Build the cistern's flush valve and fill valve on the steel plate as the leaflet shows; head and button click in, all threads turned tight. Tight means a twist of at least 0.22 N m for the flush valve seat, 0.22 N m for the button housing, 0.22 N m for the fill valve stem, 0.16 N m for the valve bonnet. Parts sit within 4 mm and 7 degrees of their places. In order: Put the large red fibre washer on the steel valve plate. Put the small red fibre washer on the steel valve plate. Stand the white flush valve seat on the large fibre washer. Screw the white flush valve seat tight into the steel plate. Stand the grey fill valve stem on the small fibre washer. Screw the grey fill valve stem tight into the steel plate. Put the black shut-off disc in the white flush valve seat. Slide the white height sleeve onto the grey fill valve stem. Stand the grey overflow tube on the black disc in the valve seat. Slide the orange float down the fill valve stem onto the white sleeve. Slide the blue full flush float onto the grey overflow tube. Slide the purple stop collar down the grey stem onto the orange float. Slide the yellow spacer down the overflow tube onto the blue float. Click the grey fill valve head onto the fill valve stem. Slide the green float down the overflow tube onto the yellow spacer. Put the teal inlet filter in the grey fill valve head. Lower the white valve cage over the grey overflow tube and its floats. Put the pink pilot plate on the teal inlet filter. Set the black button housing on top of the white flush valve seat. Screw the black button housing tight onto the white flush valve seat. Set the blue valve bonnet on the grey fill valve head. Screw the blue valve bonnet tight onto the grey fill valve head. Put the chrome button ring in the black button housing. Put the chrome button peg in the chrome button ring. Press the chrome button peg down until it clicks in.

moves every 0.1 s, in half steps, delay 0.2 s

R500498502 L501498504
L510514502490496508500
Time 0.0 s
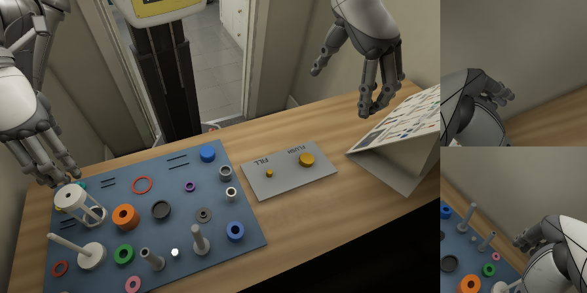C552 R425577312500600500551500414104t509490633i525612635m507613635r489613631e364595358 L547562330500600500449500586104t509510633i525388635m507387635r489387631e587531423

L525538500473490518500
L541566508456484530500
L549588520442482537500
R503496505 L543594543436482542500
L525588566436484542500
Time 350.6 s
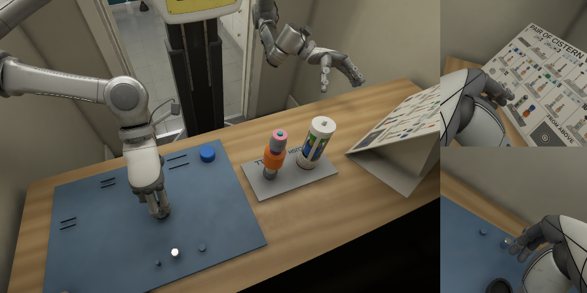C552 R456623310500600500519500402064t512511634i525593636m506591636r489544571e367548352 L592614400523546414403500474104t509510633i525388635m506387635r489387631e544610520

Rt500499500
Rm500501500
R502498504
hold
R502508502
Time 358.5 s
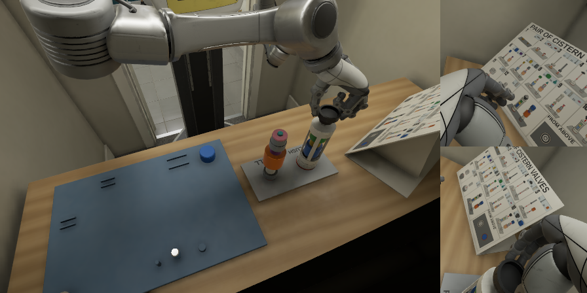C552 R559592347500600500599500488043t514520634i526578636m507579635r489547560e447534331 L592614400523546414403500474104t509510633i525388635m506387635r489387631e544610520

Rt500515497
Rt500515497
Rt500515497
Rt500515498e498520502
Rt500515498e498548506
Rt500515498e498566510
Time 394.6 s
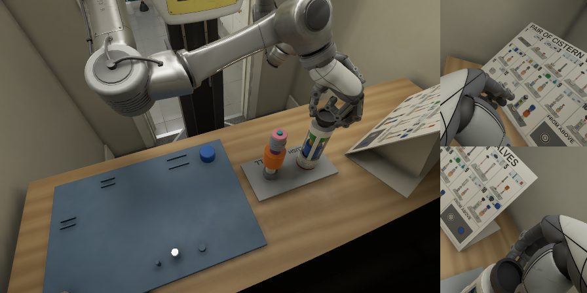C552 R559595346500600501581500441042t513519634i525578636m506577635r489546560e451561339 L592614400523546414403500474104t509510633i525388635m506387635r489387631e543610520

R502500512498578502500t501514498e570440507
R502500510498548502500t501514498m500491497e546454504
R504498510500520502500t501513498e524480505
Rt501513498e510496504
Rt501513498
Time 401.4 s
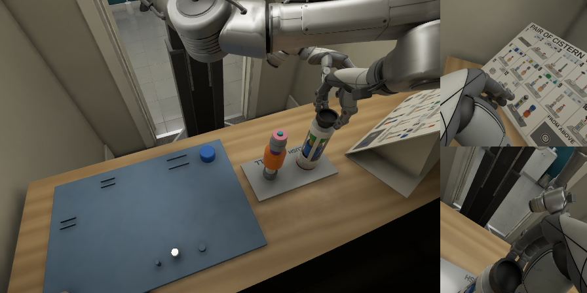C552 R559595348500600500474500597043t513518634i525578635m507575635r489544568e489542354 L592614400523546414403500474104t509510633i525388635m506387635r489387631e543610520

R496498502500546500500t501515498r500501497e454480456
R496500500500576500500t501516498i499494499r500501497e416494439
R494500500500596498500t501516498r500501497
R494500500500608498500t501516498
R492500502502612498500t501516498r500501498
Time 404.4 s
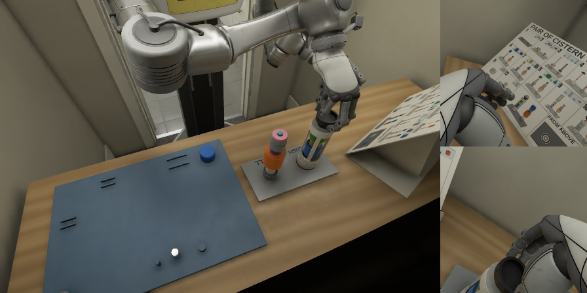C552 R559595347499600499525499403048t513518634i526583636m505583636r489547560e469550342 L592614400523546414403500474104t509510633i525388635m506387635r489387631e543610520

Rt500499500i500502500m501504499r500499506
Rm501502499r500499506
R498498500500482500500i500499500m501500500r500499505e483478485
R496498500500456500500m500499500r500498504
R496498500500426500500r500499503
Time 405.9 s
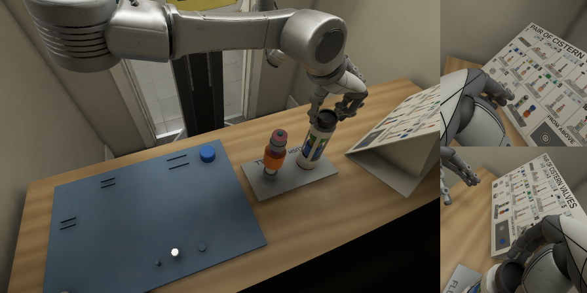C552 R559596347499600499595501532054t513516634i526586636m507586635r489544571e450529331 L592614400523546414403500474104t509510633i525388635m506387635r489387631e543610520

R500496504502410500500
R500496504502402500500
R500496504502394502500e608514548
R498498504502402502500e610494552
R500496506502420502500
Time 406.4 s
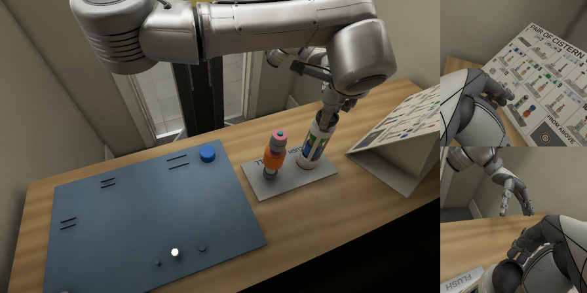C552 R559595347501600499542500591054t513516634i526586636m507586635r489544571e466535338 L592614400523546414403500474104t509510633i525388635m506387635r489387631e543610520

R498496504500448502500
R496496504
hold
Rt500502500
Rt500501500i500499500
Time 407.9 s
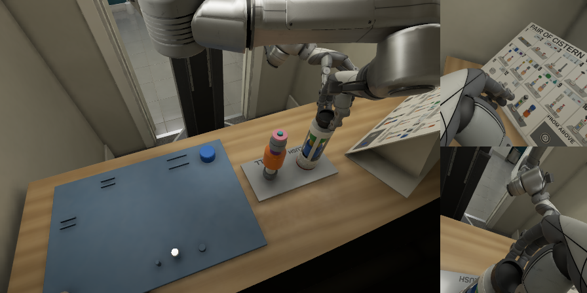C552 R559595347500600500504500600041t513519634i526577635m506576634r489544568e479534345 L592614400523546414403500474104t509510633i525388635m506387635r489387631e544611520

R498498506500518500500t503537489i498482495m500486495r500500497
R498498504500542500500t502530493i497487497m500490497r500501497
R496498504500572498500t501522495i498491498m500494498r500501497e420500457
R496498504500594498500t501516497i498494499m500496499r500501497
R496498504500602498500t500512498i499495499m500498500e402476454
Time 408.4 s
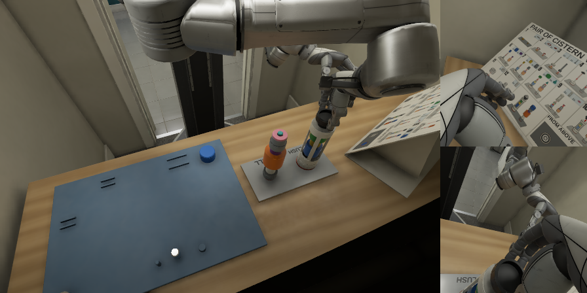C552 R559595347499600499531501595042t513518634i526577635m506576634r489545563e471534340 L592614400523546414403500474104t509510633i525388635m506387635r489387631e543610520

R496498504500600498500t500511499r500501498 Le506510496
R496498506502570496500t501515498i499493499m500496499
R496498506502532496500t501523496i499489498m500492498r500501500
R496498506t502529493i499487497m500489496
Rt502528494
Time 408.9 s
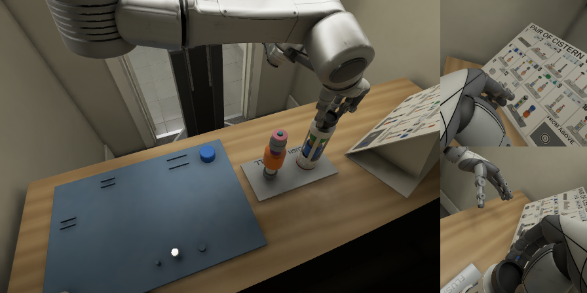C552 R559595347500600499583501556043t513518634i525577635m506577635r489546560e455526333 L592614400523546414403500474104t509510633i525388635m506387635r489387631e544610521

Rt502526494m500490497
Rt501512498i499495499m500495499
Rt500499500i499500500m500501500
R496498506i500501500
Ri500501500m500501500
Rt500501500i500501500m500501500
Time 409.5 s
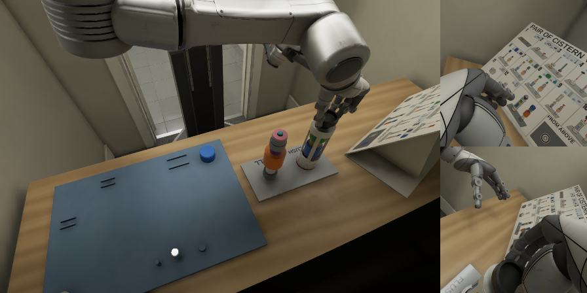C552 R559595347500600500584500555045t513516634i525577635m506578635r489546561e454526332 L592614400523546414403500474104t509510633i525388635m506387635r489387631e544610521

Rt500499500i500502500m500502500
Rt499496500i500506500m500506500r500499501
Ri500507500m500507500r500498505
Rt500499500r500497507
Rt500502500r500498507
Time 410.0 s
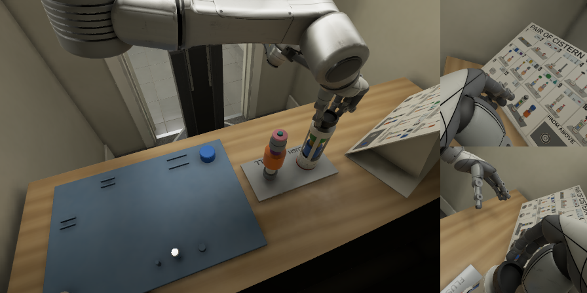C552 R559595348500600500584500555055t512513634i526583635m506584635r489545563e454526332 L592614400523546414403500474104t509510633i525388635m506387635r489387631e544610520

R496498502500490500500t501503500r500500505
R496498502500474500500
R496498502500454500500t500502500r500500502
R498498502500436500500
R498498502502432500500
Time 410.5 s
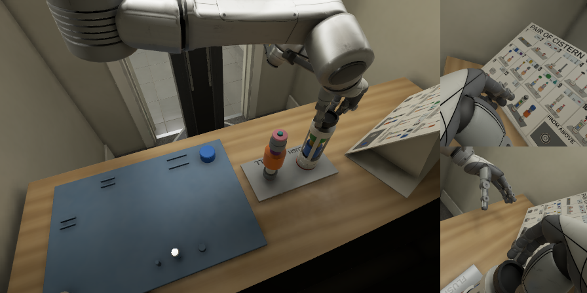C552 R559595348500600499573500568054t513515634i526585635m506586635r489544571e456530333 L592614400523546414403500474104t509510633i525388635m506387635r489387631e544610520

R498498502502440500500e563512526
R498498504500460500500
hold
hold
R498498502500500502500
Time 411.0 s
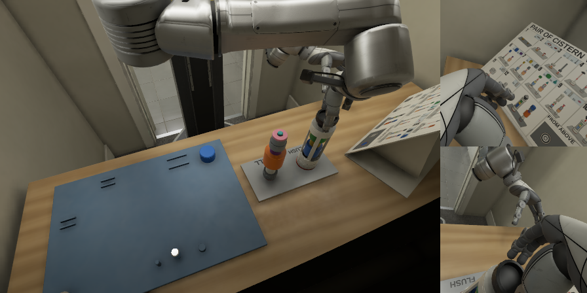C552 R559595348501600500539499592055t513514634i526585635m506586635r489543571e467533338 L592614400523546414403500474104t509510633i525388635m506387635r489387631e544610520

R498498502
Rt500503499
hold
Re502516502
Re502536504
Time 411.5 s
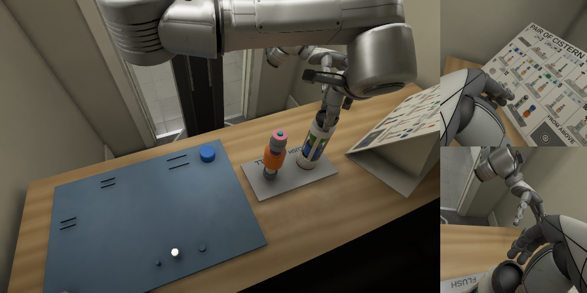C552 R559595348500600500538500592055t513515634i526585635m506586635r489543571e468533338 L592614400523546414403500474104t509510633i525388635m506387635r489387631e544610520

R498498502t501503500e500552508
Re502548510
Rt501504500
hold
hold
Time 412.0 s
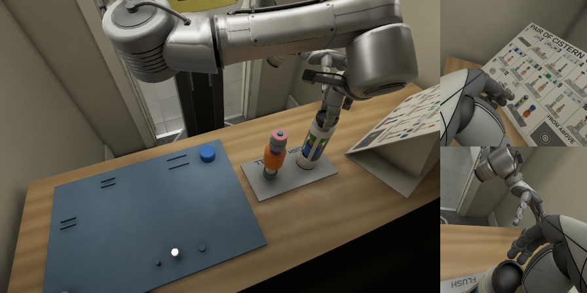C552 R559595348500600501539499592054t513515634i526585635m506586635r489543571e467542339 L592614400523546414403500474104t509510633i525388635m506387635r489387631e544609520

Rt500501500i500497500m501498500
Ri500495500m501496500
Rt500500501i500495500m500496500
Ri500495500m500496500
Rt500501500m500496500
Rt500503499i500499500m500500501
Rt501515498i499495499m500496499r500500498
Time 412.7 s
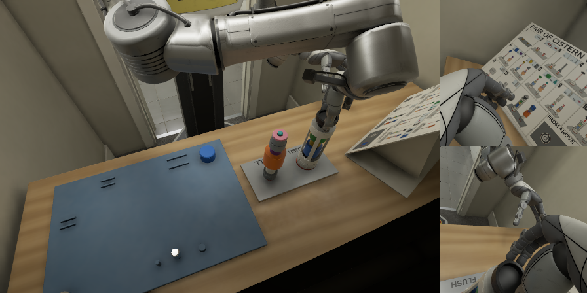C552 R559595348500600500538500592049t513514634i526578635m507580635r489543571e467542339 L592614400523546414403500474104t509510633i525388635m506387635r489387631e544609520

Rt502530494i499488497m499489496r500500497
Rt504543487i498482495m499482493r500500497
R498496504t504541488i498482495r500500497
Rt504543486i498478494m500482494r500500497
Rt504540488i498479495m500483495r500500497
R498498504500510500500t503537490i498482496m500486496r500500497
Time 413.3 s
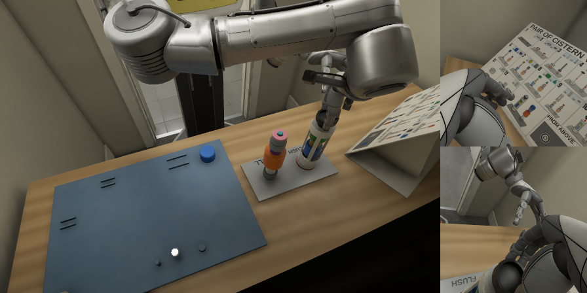C552 R559595347500600500539500592042t513519634i525577635m506577634r490543567e467542339 L592614400523546414403500474104t509510633i525388635m506387635r489387631e544609520

R496498504500534500500t502530493i498486497m499490497r500501497
R496498504500560500500t501523496i498491498m500494499r500501497
R496498504500582498500t501516497i499493498m500496499
R496498504500592498500t500512499i499495499m500498500r500501498
R494498504500592498500t500509499i499496499m500499500
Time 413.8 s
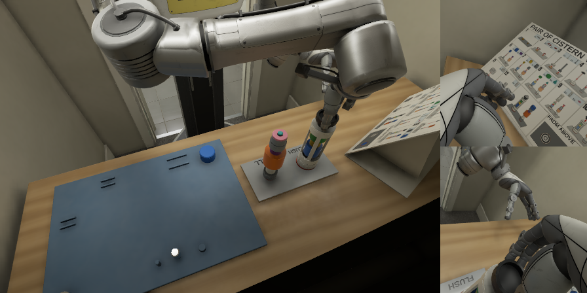C552 R559595347499600500563501577042t513518634i526576635m507577635r489544562e457543335 L592614400523546414403500474104t509510633i525388635m506387635r489387631e544609521

R496498506500588498500t500511499i499494499m500497499r499502499
R496498506500586498500t501516497i499490498m500493498
R496498506500590498500t501520496i499488497m500491497
R496498508500596498500t501522495i499487497m500490497
R496498508498604500500t501522495i499486497m500489497
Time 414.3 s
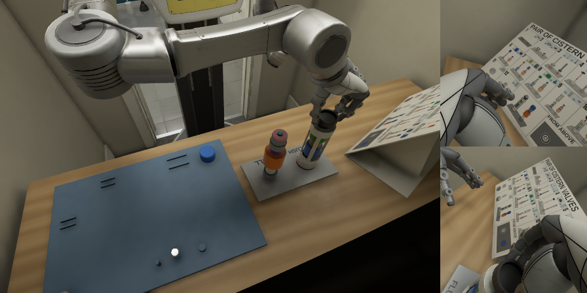C552 R559595347499600500600501509043t513519634i526578636m507578635r489546561e446547333 L592614400523546414403500474104t509510633i525388635m506387635r489387631e544609521

R496498508498608500500t501522496i498485497
R498498508498602500500t501521496
R498498510498588500500t501521496
R496498508498566500500t500519496i498486497
R494498504498536502500t500515497i498490498m499489497
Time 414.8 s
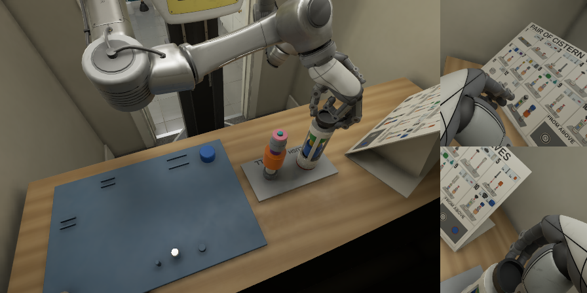C552 R559595347500600501576500435042t514520634i526578636m507580635r489546561e454557338 L592614400523546414403500474104t509510633i525388635m506387635r489387631e544609521

Rt500513498m499489497
Rt500511498m499488497
Rt500511498m499486496
R490498502500502500500t500507499i499494499m499491498
Rt500501500i500499500m500498500
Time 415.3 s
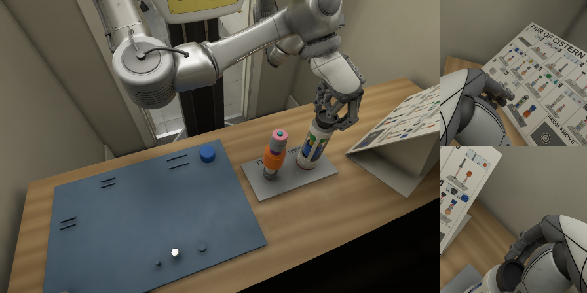C552 R560595348500600500554500416042t514522634i527577636m508583636r489546561e461559342 L592614400523546414403500474104t509510633i525388635m506387635r489387631e544610520

Rt500499500i500501500m500501500
hold
R494500500t500499500i499500500
Rt500498500m500500499
Rt499496500i499502500m500503500
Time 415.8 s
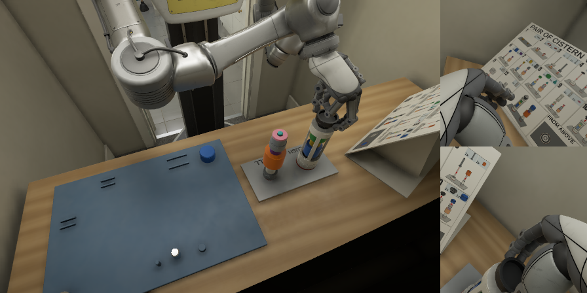C552 R559595348500600500553500415046t514521634i528581636m508586636r489546561e461560342 L592614400523546414403500474104t509510633i525388635m506387635r489387631e544609520

Rt499495500i498506499m499505500r500498504
Ri498506499m499503500r500499506
Ri498504499m499499499r500499506
R498496500500492500500i499500500m499497499r501499506
R498496498500472500500i500499500
R498498498500448500500m500498500r500499503e457478474
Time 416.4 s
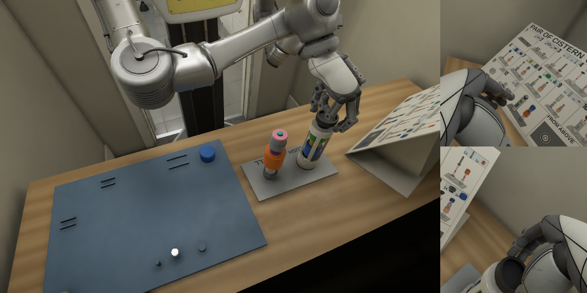C552 R559596348500600500553500415056t513516634i525587635m507588635r489545567e461560342 L592614400523546414403500474104t509510633i525388635m506387635r489387631e544609520

R496498498500424500500
R496498500502410500500i500499500r500500501
R496496500502406498500
R498496502502412496500
R498496500502428496500
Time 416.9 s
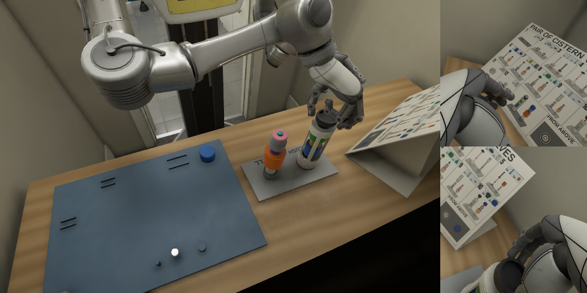C552 R559596347498600499591501458054t513516634i525586635m507586635r489544571e449552335 L592614400523546414403500474104t509510633i525388635m506387635r489387631e544610520

R498496500502450498500
R498496500502474498500
hold
R496498502
hold
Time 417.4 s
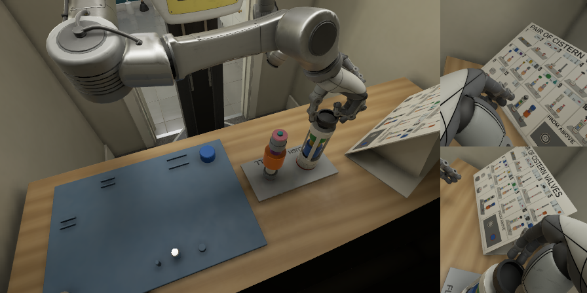C552 R559595347500600500600500503054t513516634i525586635m507585635r489544571e446546333 L592614400523546414403500474104t509510633i525388635m506387635r489387631e544610520

Rt500503500i500497500m500497500
R498498502t501505500i500495500m500495500
Ri500495500
Rt500499500i500495500m500495500
Rt501511499i500496500m500495499
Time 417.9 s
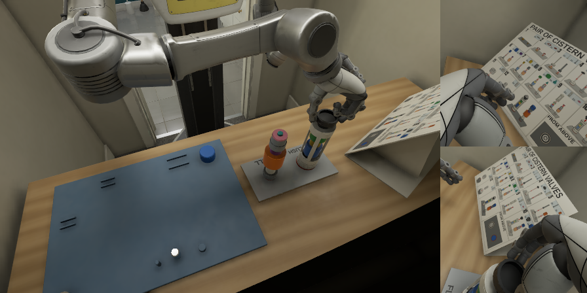C552 R559595347500600500600500503049t513518634i525583635m507583635r489544571e446547333 L592614400523546414403500474104t509510633i525388635m506387635r489387631e544610520

Rt502527494i499489498m499488497r500500497
Rt504542486i498482495m499482493
Rt504541486m499482493r500500497
Rt504540487i498480495m500480493r500500497
Rt503537488i498482495m500481494r500500497
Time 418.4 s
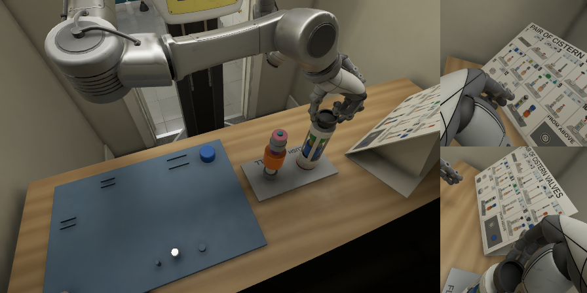C552 R559595347500600500600500503041t514521634i525578635m506580635r489544568e446547333 L592614400523546414403500474104t509510633i525388635m506387635r489387631e544610520

R498498502498506500500t503533490i499484496m500483495r500500497
R498498502498524500500t502527493i499488497m499487496r500501497
R498498502500544500500t501521495i499491498m500490497r500501497e506518506
R498498502500564500500t501516497i498494499m500492498r500501497
R498498502500576500500t500512498i498495500m500493499
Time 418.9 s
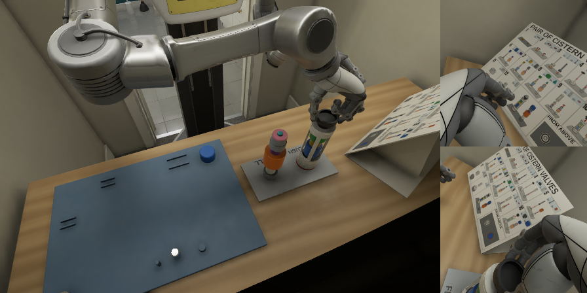C552 R559595347500600500599500488042t514521634i527578635m507580635r489545563e446549334 L592614400523546414403500474104t509510633i525388635m506387635r489387631e544610520

R498498500500582500500t500513498m499491498r500501498
R498500498498580500500t501516497i498493499m499489497
R496500498498568500500t501517497m499488497r500501499
R496500502498550502500t501518496m499490497
R496500502498528502500t501518497
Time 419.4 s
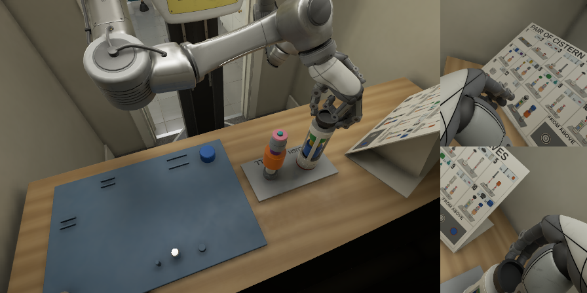C552 R559595347501600501572500431042t514521634i527578636m508581636r489546560e455557339 L592614400523546414403500474104t509510633i525388635m506387635r489387631e544610520

Rt501517497m499489497
Rt501518496i498493498m499488496
Rt501517496
R492498498500508502500t502524494i497489497m498484495r500500501e508494500
R492498498500524502500t504537488i497482495m498478492e520498507
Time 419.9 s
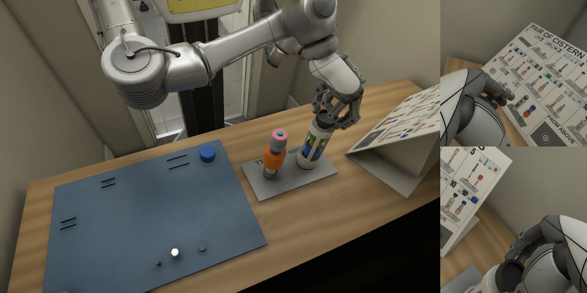C552 R559595348501600500564499423042t514522634i527578635m508582635r489546560e458558340 L592614400523546414403500474104t509510633i525388635m506387635r489387631e544610520

R492500498500544502500t504540486i496480495m498476492e536494511
R494500500500562502500t505541485i496480494m498475491e552470512
R494498500500570502500t505540486r500500499e560450510
R492498500500564502500t504537487i497482495m498476492e554442508
R486500499500548502500t503532490i497485496m499479493e540452506
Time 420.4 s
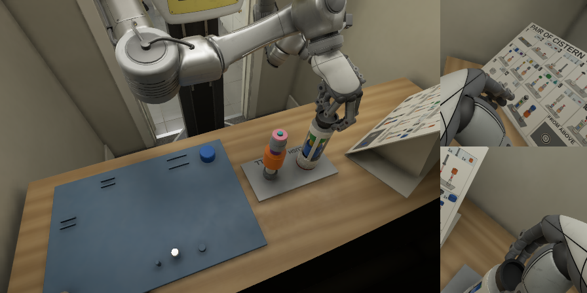C552 R560595348501600500531500405039t514524634i527576635m508582636r489546561e467553342 L593614400523546414403500474104t509510633i525388635m506387635r489387631e544610520

R484498499500528502500t503528492i497488497m499481494e524472505
Rt502524494i496491498m498482495
Rt502521495i496491498m498484496
Rt501520495i497491498m498485496
Rt501519495i497492498
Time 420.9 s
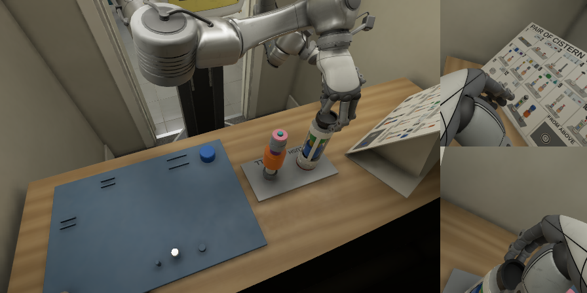C552 R560595347501600500510500401040t514523634i528577635m508583636r489546560e472546343 L592614400523546414403500474104t509510633i525388635m506387635r489387631e543610520

R488500502500510502500t502522495i497490498m498484496e508492502
R488500502500526502500t502526493i496488497m498482495e522474507
R488500502502546502500t503531491i496485497m498479494e538456513
R488500502502564502500t503530491e551444522
R486500501502570502500t503529491i496487497m498480494e557446528
R484500501502564504500t502526492i496489497m497481494e553450530
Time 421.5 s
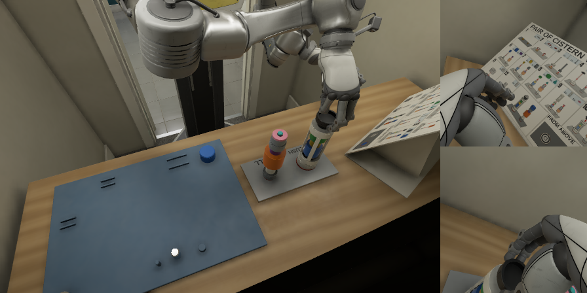C552 R560595347501600500490500401039t514525634i528576635m509583636r489546560e479538345 L593614400523546414403500474104t509510633i525388635m506387635r489387631e543610520

R486500503502548502500t502524494i496490497m498483495e543462526
R488500506502528502500t502523494m498484495e521478515
Rt502523494m498486496
Rt502523494i497492498
Rt502525494i497491498
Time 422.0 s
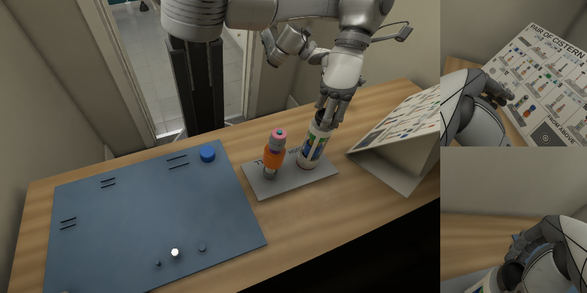C552 R560595347501600499453500412040t514523634i527576635m509582636r489546560e486530349 L592614400523546414403500474104t509510633i525388635m506387635r489387631e543610520

Rt501515497i498495499m498491498
Rt500503500i500499500m500498500e508492504
R490500506t500499500i500500499m501500500
R492498506i500499500m501501500
Rt500499500i499498500
Rm500501500
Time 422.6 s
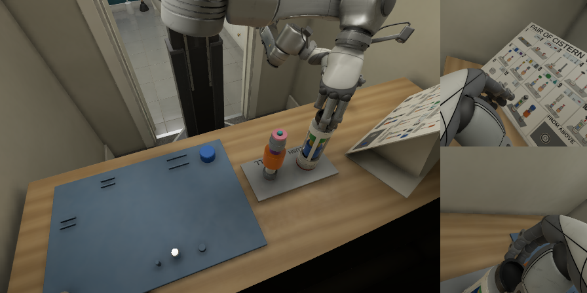C552 R559595346500600499452500412044t514521634i528580635m509584636r489546560e486529349 L592614400523546414403500474104t509510633i525388635m506387635r489387631e543609520

Rt499496499i498500499m500504499
Rt499493499i498506499m499507499r500498504
Rt499492500i498510500m498507500r500499506
Ri497509500m498504500r500499506
Ri498504500m499500500r500499506
